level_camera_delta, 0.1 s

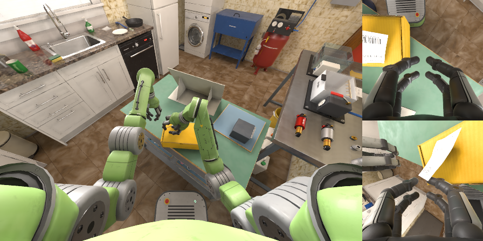R -63 561 352, -51 84 19, 78 54 -30, 16, tips 18 -16 146, 18 16 147, -18 16 147, -18 -16 147. L -170 594 450, -1 98 -18, -100 0 7, 12, tips 19 14 147, 18 -14 147, -18 -14 147, -18 14 147. Base. Head 0 54. Camera 1558, 0 81 58, 100 0 0

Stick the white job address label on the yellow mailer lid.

R499511489500500500499t500500500i500500500m500500500r500501500 L500500500500500500501t500500500i500500500m500499500r500500500 B500500500
